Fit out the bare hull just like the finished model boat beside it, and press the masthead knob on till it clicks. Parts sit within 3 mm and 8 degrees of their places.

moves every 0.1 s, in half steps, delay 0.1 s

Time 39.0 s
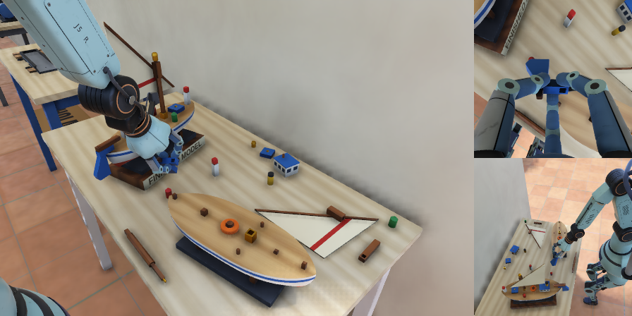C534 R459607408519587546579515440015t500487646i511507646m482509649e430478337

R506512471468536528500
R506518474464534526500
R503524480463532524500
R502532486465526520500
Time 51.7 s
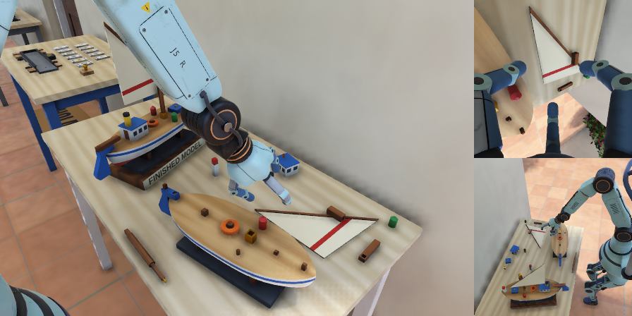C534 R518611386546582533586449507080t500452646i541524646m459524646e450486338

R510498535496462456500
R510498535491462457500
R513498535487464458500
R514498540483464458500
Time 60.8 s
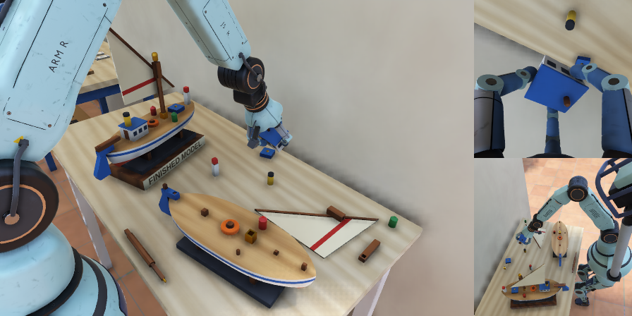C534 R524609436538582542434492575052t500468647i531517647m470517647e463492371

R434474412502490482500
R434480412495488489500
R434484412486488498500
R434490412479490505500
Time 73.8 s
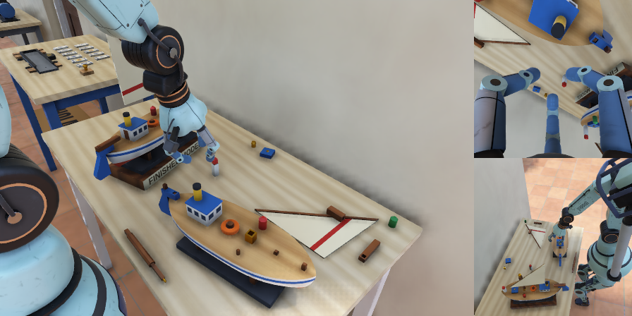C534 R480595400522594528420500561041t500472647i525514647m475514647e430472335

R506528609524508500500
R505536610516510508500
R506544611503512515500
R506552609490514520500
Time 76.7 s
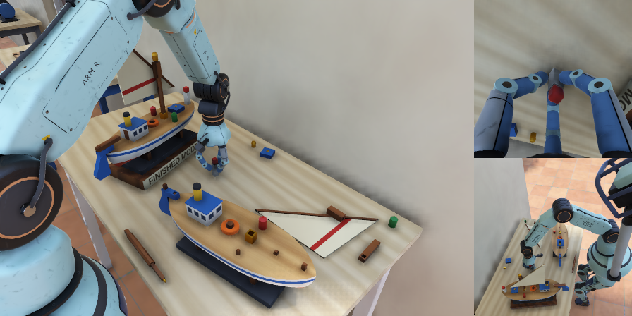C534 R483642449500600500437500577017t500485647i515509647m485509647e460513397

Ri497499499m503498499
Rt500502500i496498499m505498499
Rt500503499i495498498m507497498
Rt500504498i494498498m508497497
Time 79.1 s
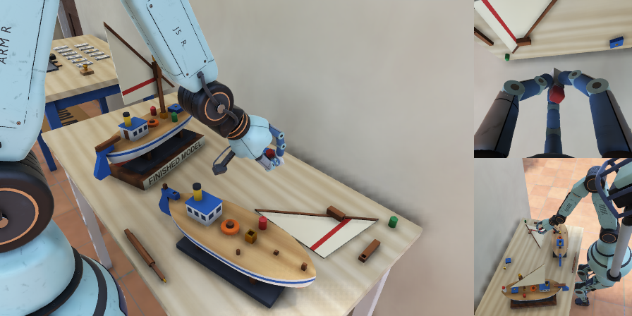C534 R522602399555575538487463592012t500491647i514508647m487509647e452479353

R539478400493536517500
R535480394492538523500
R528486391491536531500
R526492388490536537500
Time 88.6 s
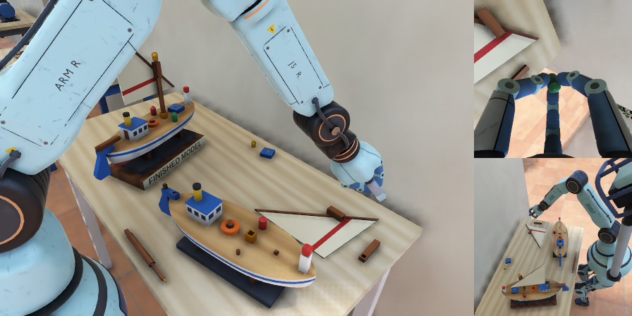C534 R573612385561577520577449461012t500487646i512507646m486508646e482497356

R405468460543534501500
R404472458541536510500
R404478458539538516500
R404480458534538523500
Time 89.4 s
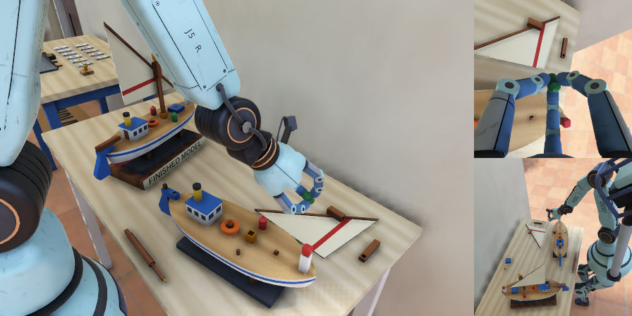C534 R531602368556579523544494410012t500487646i512507646m486508646e454478344

R403508461489536540500
R405516460479534540500
R414532466471528538500
R430546471465522537500
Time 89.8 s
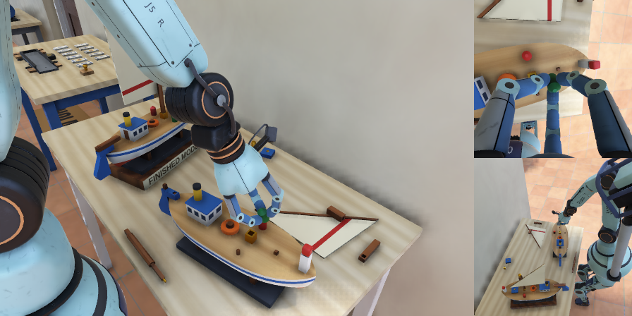C534 R509604358536593502521495402012t500487646i512507646m486508646e440474341

R456554483471516531500
R479552491479510522500
R492534496489504513500
R497514500
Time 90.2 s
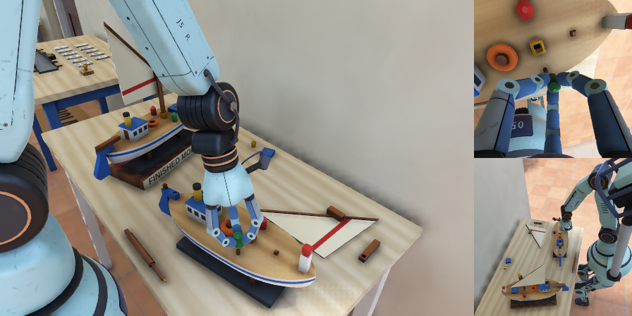C534 R500615354516597482513480403012t500487646i512507646m486508646e450477347

hold
hold
R504506502501500512500
R506510505505500521500
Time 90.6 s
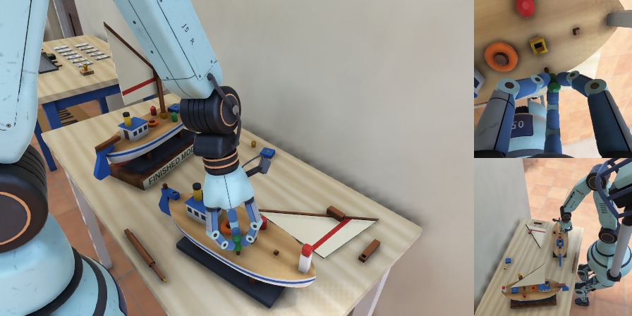C534 R500616354515597482514480403012t500487646i512507646m486508646e452478348

R503514505504500517500
R501514502
R498514501
R498512501i485491492m517491490
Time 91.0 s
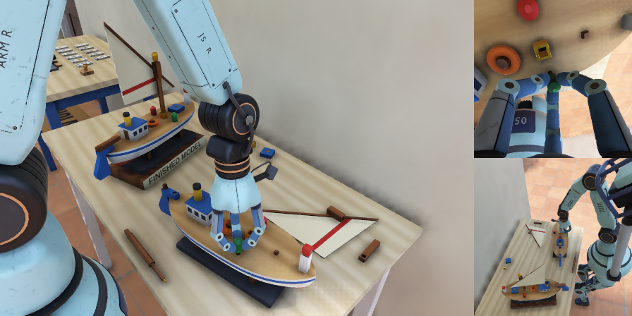C534 R500619355505599484516483403012t500487646i512507646m486508646e458481350

R500512500
R499514498
R499512498
R499508498
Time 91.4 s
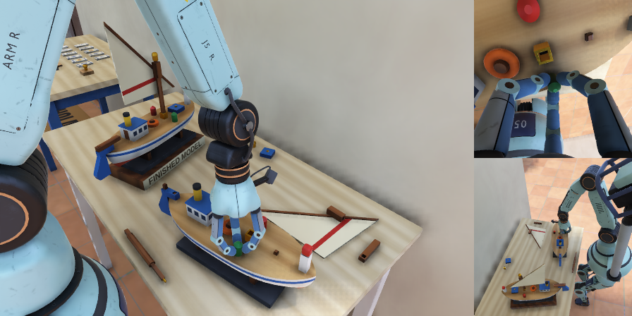C534 R500622355506599484516483403012t500487646i512507647m487508646e460482351

R500504500
hold
hold
Rt500509496i488493494m513492493
R499500498t500503499i496498498m505497498
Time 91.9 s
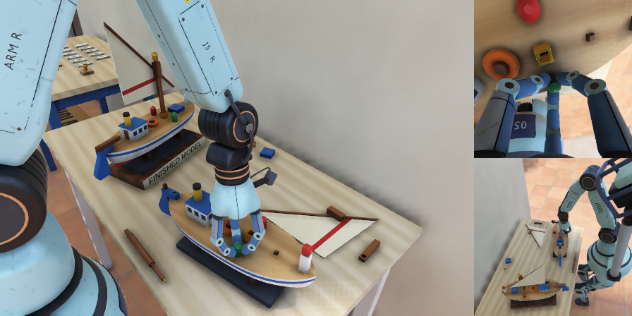C534 R500622355506599484515483403012t500487646i512507647m487508646e461482351

Rt500499500i501500500m499501500
R500496500t500497500i503502500m497502500
R500480500t500495500i504503500m496503500
R502462499503500498500t500484499i514509499m487508499
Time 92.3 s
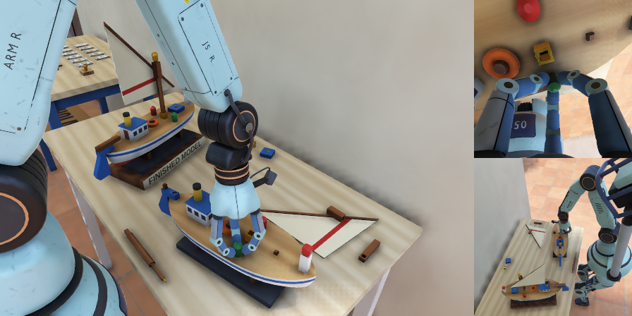C534 R500622355506599484516483403016t500485646i514507647m485509647e460482351

R508444501509496489500t500485500i512507500m490506500
R517436503515488477500t500490500i509505500
R536446506521482468500m497501500
R555466512524476461500m499500500
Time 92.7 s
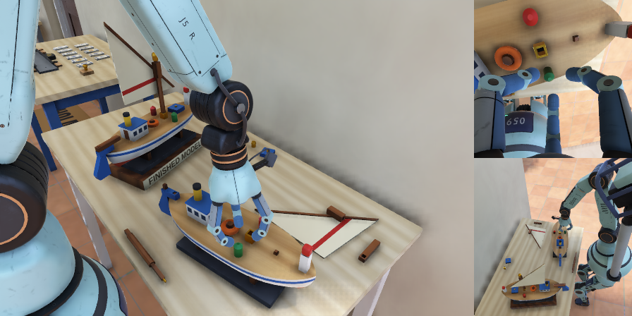C534 R503611356515598491518488402043t500470646i525514647m475515647e448476345

R569484514517470458500
R573494516513464459500
R573500519504460460500
R576506517493460463500
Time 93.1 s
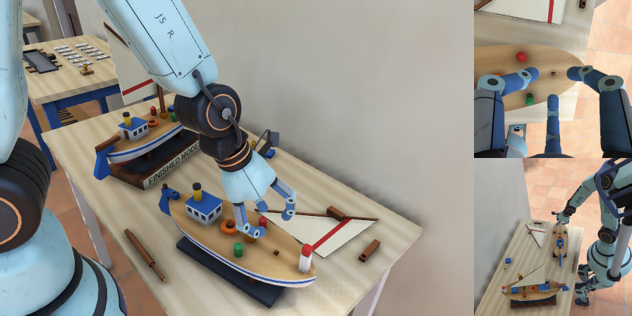C534 R517606359542590510537493407044t500470646i526515647m474515647e446475342

R578510513484458467500
R576514517477456472500
R576518520472458478500
R573518519468460486500
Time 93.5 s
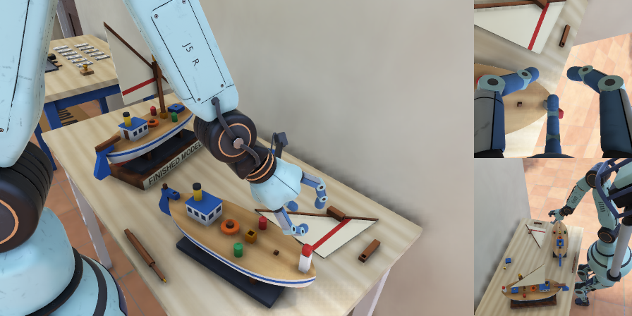C534 R534607363558579518560473425044t500470646i526515647m474515647e458480345

R570520519464458494500
R567522518464460501500
R569526517463460510500
R568528516463462517500
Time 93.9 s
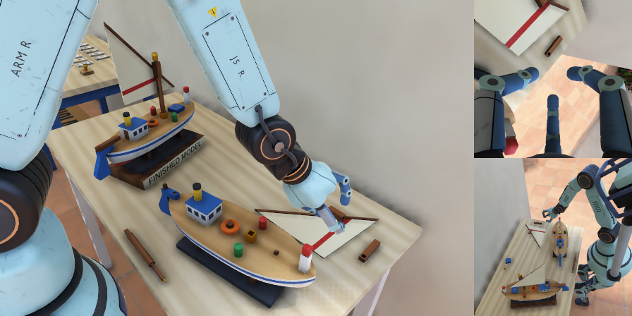C534 R549612367557581515577454455044t500470646i526515647m474515647e469486348

R566532517467462523500
R562536517472464530500
R555540515476466535500
R553548512478466538500
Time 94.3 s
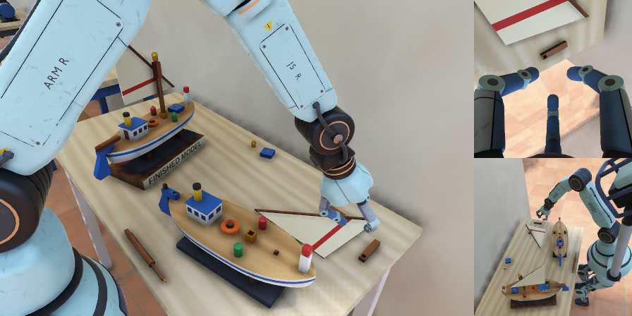C534 R563619370539592508592462490044t500470646i526515647m474515647e482496352

R544556510485468540500
R536564509489470540500
R523560505492478530500
R510550503497486520500
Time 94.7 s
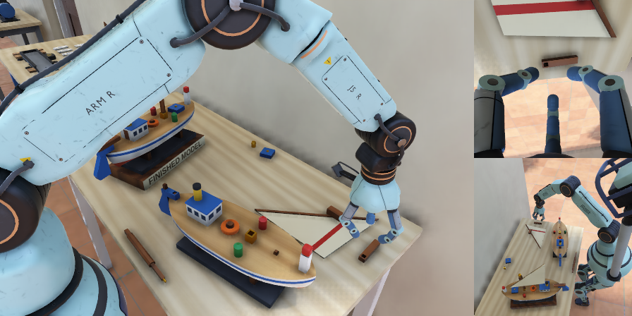C534 R571632372509600501598491517044t500470646i526515647m474515647e498516355

R503528500499494508500
R500508500500498503500
R500500500
hold
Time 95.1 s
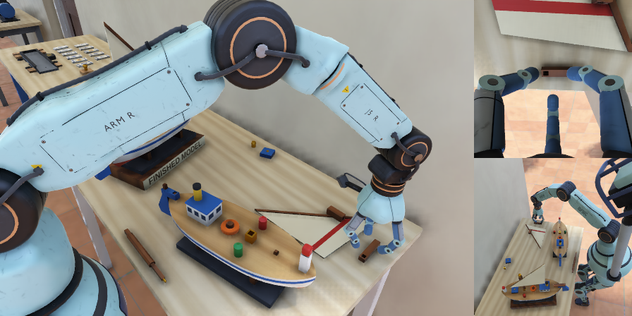C534 R572639372499600500597501523044t500470646i526515647m474515647e503526355

R500502500t500504500i495498500m504498500
R500516500
R501532502500498500500t500504500i495498500m504498500
R501540502i497498499m503498499
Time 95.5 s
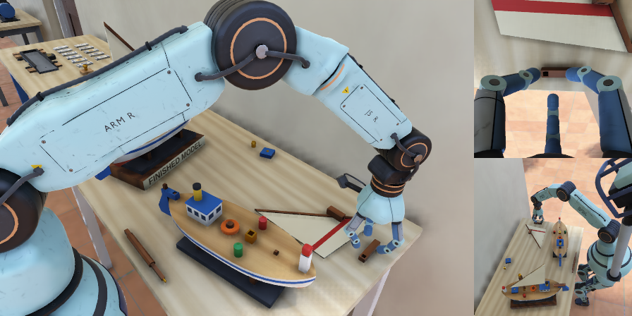C534 R572640372500600500597500523039t500473646i523514647m476514647e504526356

R501536502t500506498i492495497m508495497
R500524500t500502500i496497499m503498499
R500512500t500506498i491495497m508495497
R500504500t500498502i504502502m497502502
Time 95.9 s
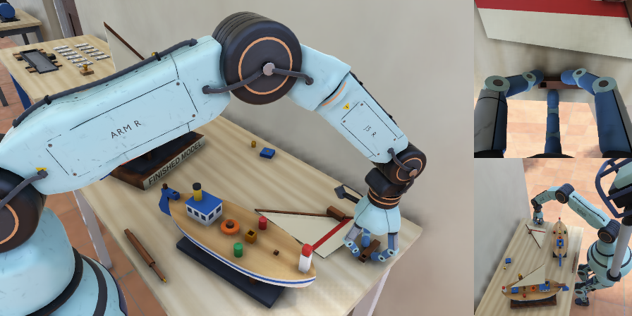C534 R573647373499600500597501524026t500478645i517510645m482510645e506531356

Rt500498501
Ri507504502m495503502
Ri503502501m498501501
Rt500505501i496498501m504498501
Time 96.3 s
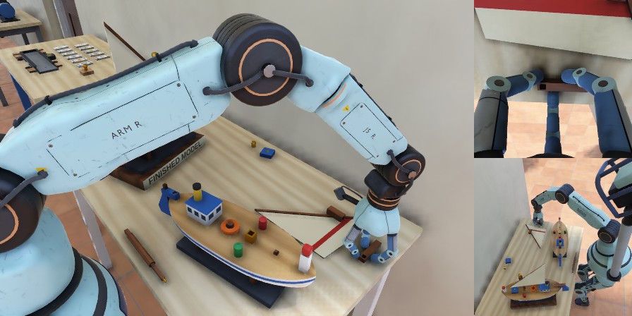C534 R573648373500600500597500524031t500476647i520511647m480512646e506532356

Ri496498501m504498501
Rt500506500
Rt500505499i495497499m505497499
Rt500504499i494497499
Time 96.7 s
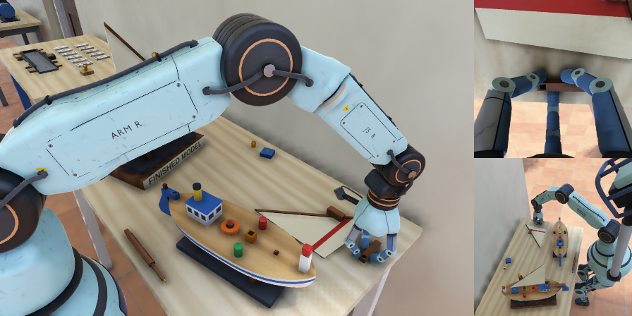C534 R573648373500600500597500524024t500481647i518510648m482511648e506532356

Ri494497499m506496499
Rt500504499i494497498
Rt500505499i493497497m506496498
Rt500506499i492498497m508495497
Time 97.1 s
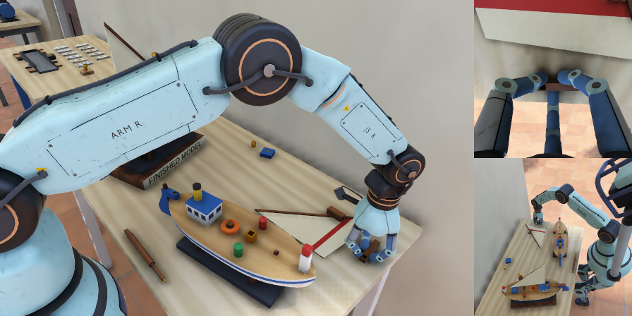C534 R573648373500600500597500524019t500483647i514507647m483510648e506531356

Rt500506498i493500497
Ri494502497
Rt500504497i496504498m506495497
hold
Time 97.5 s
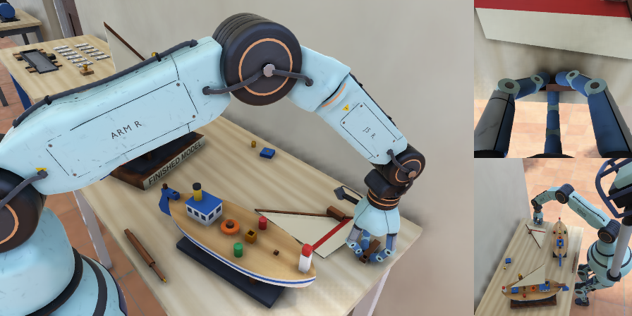C534 R573648373500600500597500524015t500486647i512506646m483510648e506531356

R500498500502500499500
R502482499502500496500
R502462499501502492500
R504450495504506475500
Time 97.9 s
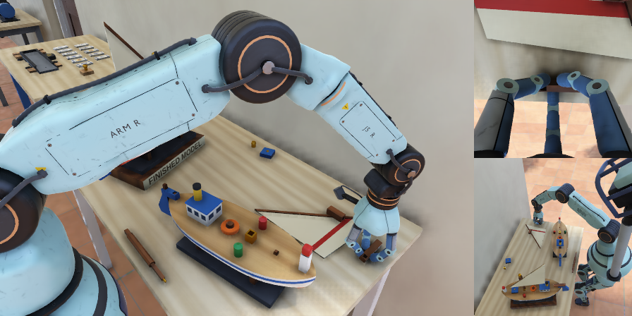C534 R573646373501600500597499524016t500487645i512508645m482510649e505530356

R504448492506510461500
R505452487510510456500
R507458485512510455500
R507462483513512456500
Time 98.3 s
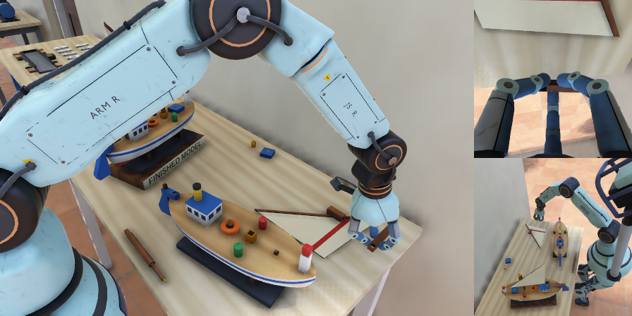C534 R574635371526597505595474518016t500487645i511508645m482510649e497514354

R506462481515512455500
R505460477516514457500
R500458473519514457500
R492454469521514458500
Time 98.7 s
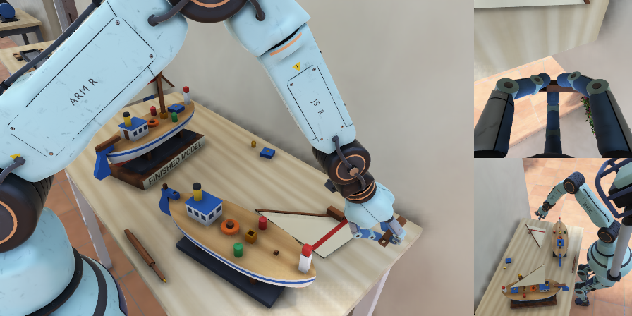C534 R576626367556582510582443505016t500487645i511508645m482510649e490504351

R482448464523516459500
R462446461522516469500
R445448461522516479500
R445462471517512490500
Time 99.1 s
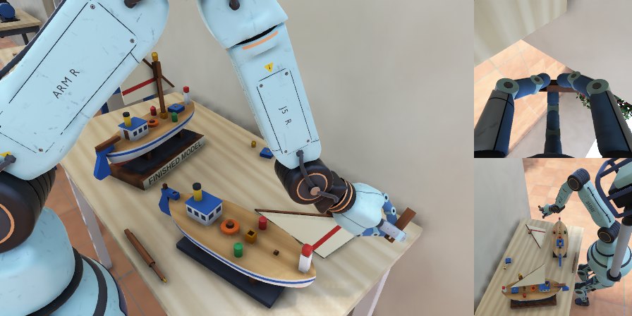C534 R572615360578562514563424486016t500487645i511508645m482510649e485498348

R453480482509506499500
R474494491504504502500
hold
hold
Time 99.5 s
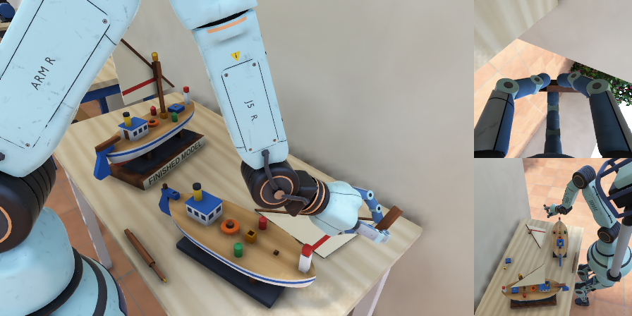C534 R563609355581557514559423475016t500487645i511508645m482510649e479492345

R500500500
hold
B500502500
B500505500
B500508500
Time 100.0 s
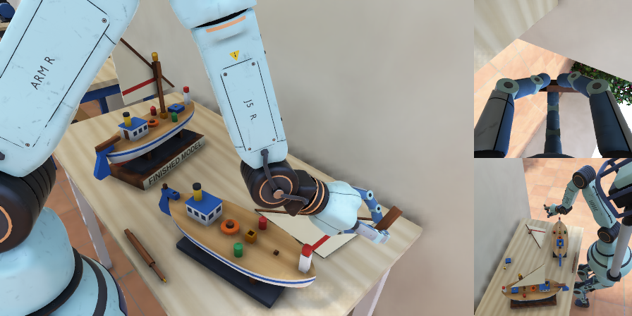C534 R562609355581558514559423475016t500487645i511508645m482510649e479492346

B500512500
B501515500
B501519500
B501522501
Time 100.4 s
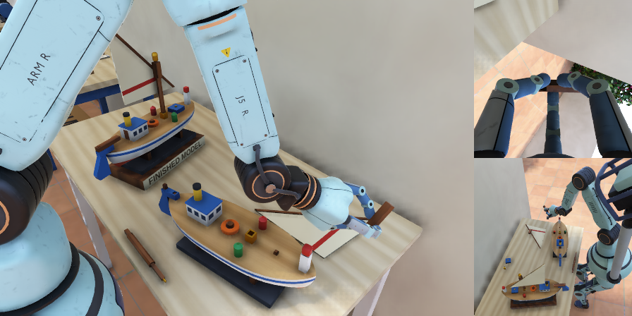C534 R559609359581558514559423475016t500487645i511508645m482510649e476492349

B501525501
B501527500
B501529500
B501532500
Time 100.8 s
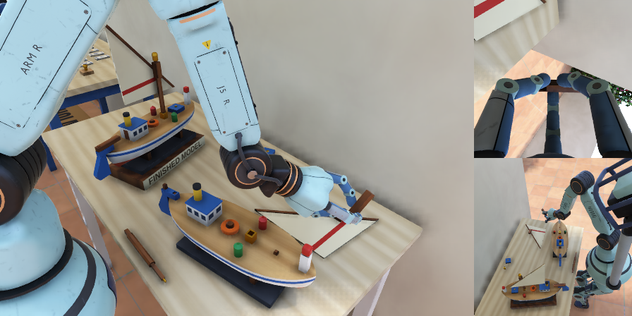C534 R553609367581557514559423475016t500487645i511508645m482510649e469492358

B502534501
B502536501
B501537501
B501538500
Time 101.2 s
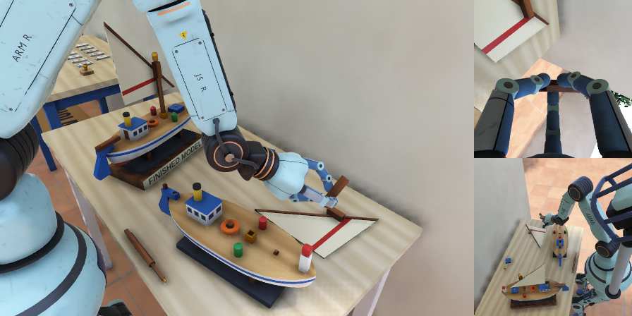C534 R544609379581557514559423475016t500487645i511508645m482510649e460492369

B502538500
B502539500
B502539501
B501540501
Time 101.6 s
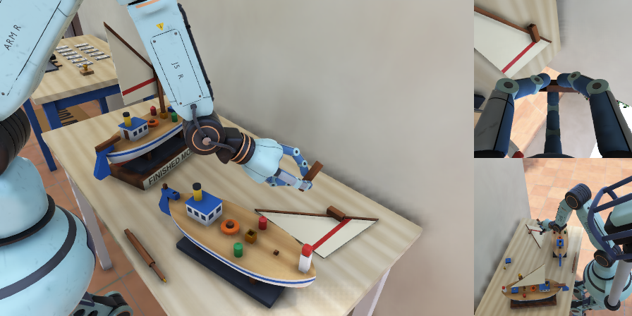C534 R534609392581558514559423475016t500487645i511508645m482510649e450492382

B501539501
R500500500 B502538500
B502536500
B502534500
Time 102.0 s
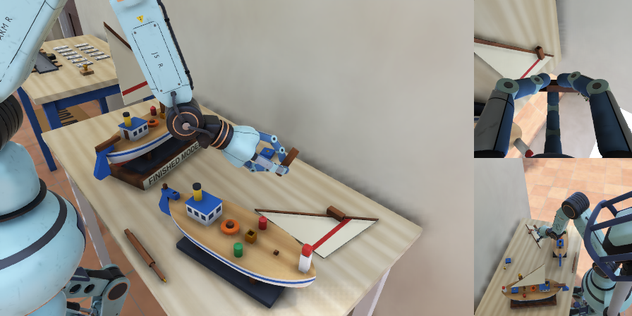C534 R523609406581557515559423475016t500487645i511508645m482510649e440492396

B501533501
B501531501
B501529500
B501526500
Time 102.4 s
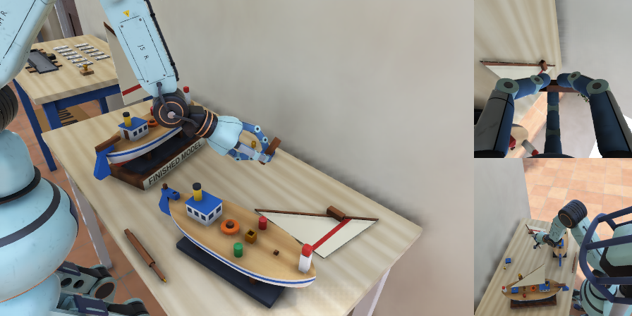C534 R514609417581557515559423475016t500487645i511508645m482510649e431492407

B501524500
B501521500
B501518500
B501514501
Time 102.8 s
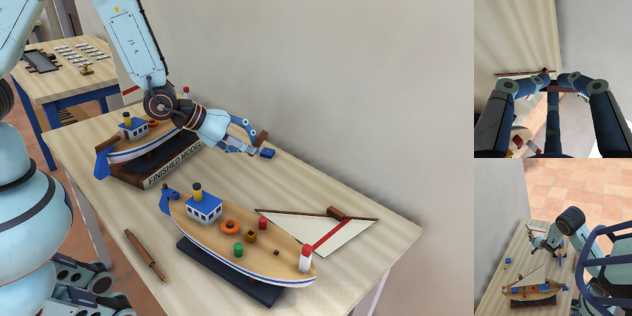C534 R507609426581557515559423475016t500487645i511508645m482510649e424492415

B500511501
B500507500
B500504500
hold
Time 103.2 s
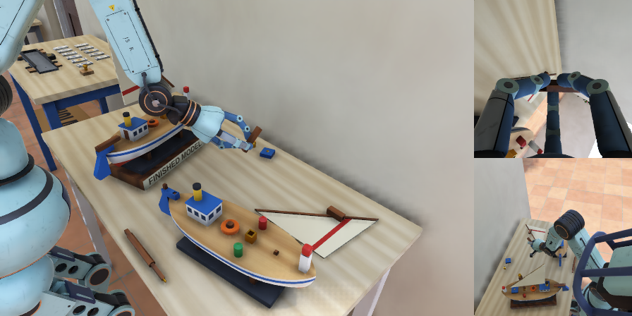C534 R504609430581557515559423475016t500487645i511508645m482510649e421492419

hold
hold
hold
hold
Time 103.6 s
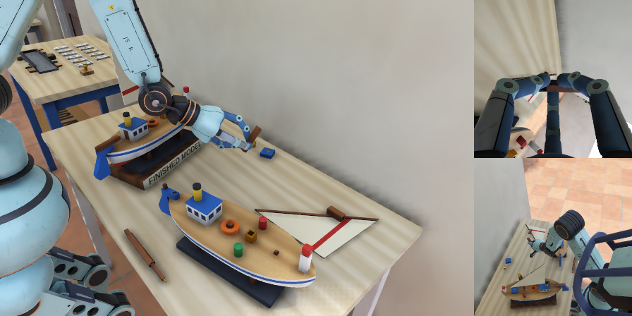C534 R504609430580558515559423475016t500487645i511508645m482510649e421492419

R491492484503506500500
R482484464506512501500
R463478445511522505500
R448478434517530510500
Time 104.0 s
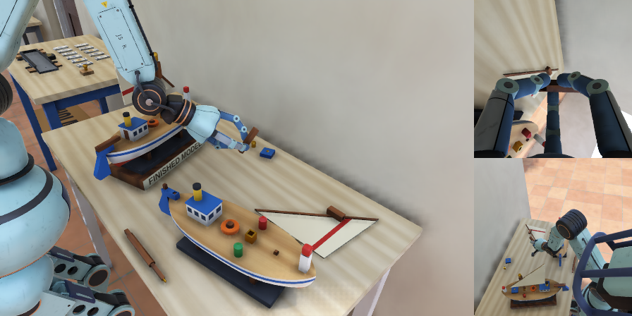C534 R501607425581558511558425469016t500487645i511508645m482510649e419490418

R436478431520536518500
R429480435522540524500
R430486447520538532500
R433490457520536538500
